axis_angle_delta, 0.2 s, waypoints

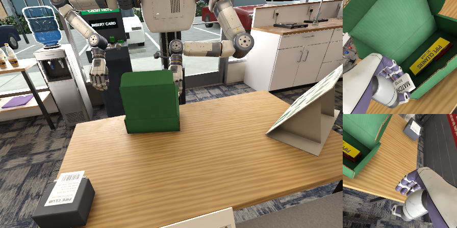R 324 -349 175, -9 0 -100, 100 0 -9, 29, tips 15 25 124, 21 69 125, 4 69 126, -12 69 121, -27 71 109. L 368 -4 129, -1 0 -100, -98 18 1, 34, tips 15 -20 125, 21 -69 126, 4 -68 125, -12 -67 122, -28 -65 110. Base. Camera 1212 26 528, -85 -4 -53, -1 100 -7

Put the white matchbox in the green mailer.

right position: 0.0 0.0 0.0; rotation: 0.09 -0.99 -0.11 0.8; gripper: 2.9; thumb: 0.0 0.0 0.1; index: 0.0 0.0 0.0; ring: 0.0 0.1 0.0; little: 0.0 0.0 0.0
left position: 0.3 -5.3 0.0; rotation: -0.17 -0.11 -0.98 1.0; gripper: 1.9; thumb: -0.1 -1.4 -0.2; index: 0.0 0.7 -0.1; middle: 0.0 0.3 -0.1; ring: 0.0 0.3 -0.1; little: 0.0 0.0 0.0
base: 0.0 -0.1 0.0
